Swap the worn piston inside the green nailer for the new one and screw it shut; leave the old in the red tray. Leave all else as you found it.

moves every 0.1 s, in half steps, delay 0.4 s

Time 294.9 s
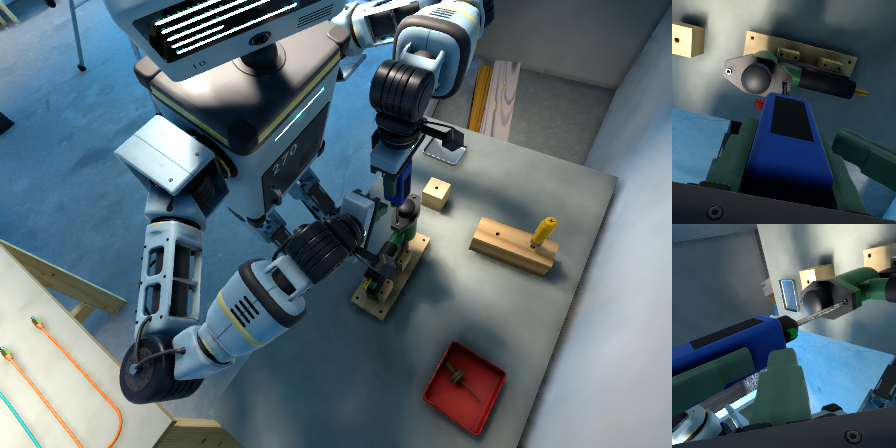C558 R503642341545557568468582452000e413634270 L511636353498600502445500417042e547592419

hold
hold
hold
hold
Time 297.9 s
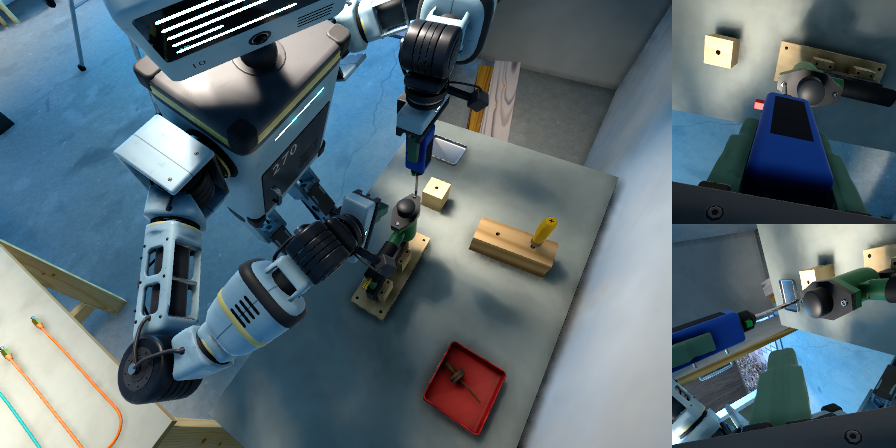C558 R503642341545557568468582452000e413633270 L523634371498600501443500418042e555593438

L501508502
L501510502
L500510500
L501510498
hold
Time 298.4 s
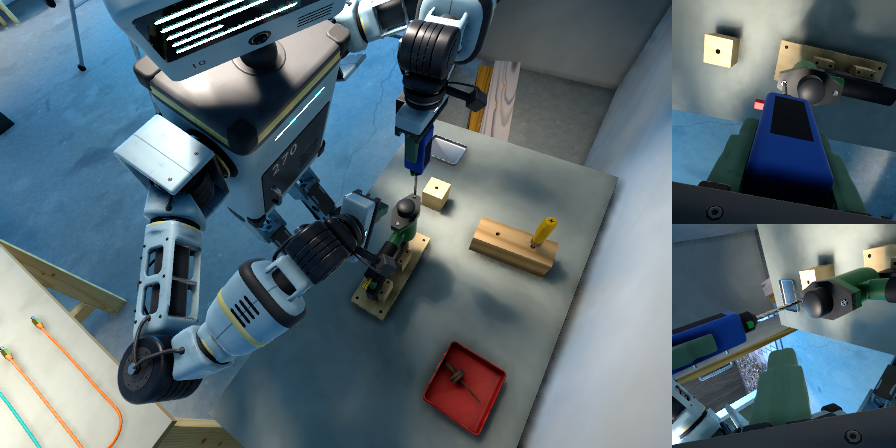C558 R503642341545557568468582452000e413633270 L523635371498600501443500418042e555594438

hold
hold
hold
hold
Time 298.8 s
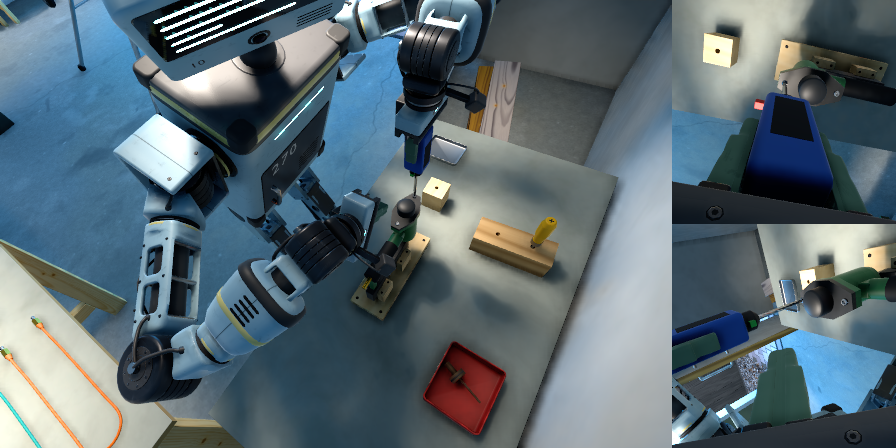C558 R503642341545557568468582452000e413633270 L522635371498600501443500418042e555594438

hold
hold
hold
hold
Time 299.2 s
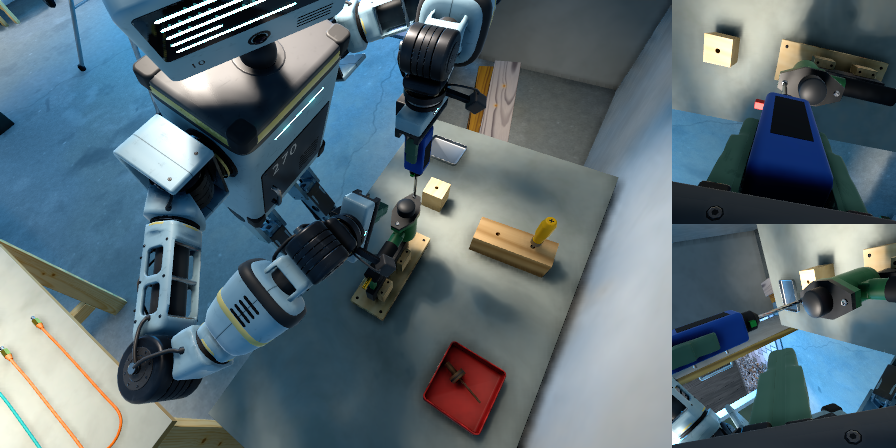C558 R503642341545557568468582452000e413633270 L523635371498600502443500418042e555594438

hold
hold
hold
L502510501
